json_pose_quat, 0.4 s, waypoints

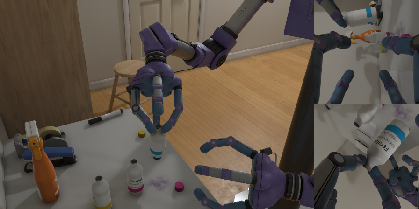R 764 -267 174, 65 51 -57, -62 78 -1, 11, tips 0 -14 179, 116 0 177, 0 17 178, -115 0 177. L 767 -124 104, 35 -94 -3, -67 -22 -70, 84, tips 0 52 179, 52 0 179, 0 -52 179, -51 0 179. Camera 1252 100 623, -68 -51 -53, -60 80 -1
{"right": {"position": [0.764, -0.267, 0.174], "rotation": [0.442, -0.293, 0.835, 0.149], "gripper": 0.011, "thumb": [0.000, -0.014, 0.179], "index": [0.116, 0.000, 0.177], "middle": [0.000, 0.017, 0.178], "ring": [-0.115, 0.000, 0.177]}, "left": {"position": [0.767, -0.124, 0.104], "rotation": [0.150, 0.388, -0.605, 0.679], "gripper": 0.084, "thumb": [0.000, 0.052, 0.179], "index": [0.052, 0.000, 0.179], "middle": [0.000, -0.052, 0.179], "ring": [-0.051, 0.000, 0.179]}}

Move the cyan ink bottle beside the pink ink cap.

{"right": {"position": [0.788, -0.206, 0.164], "rotation": [0.459, -0.453, 0.707, 0.290], "gripper": 0.000, "thumb": [0.000, -0.001, 0.171], "middle": [0.000, -0.002, 0.167]}}
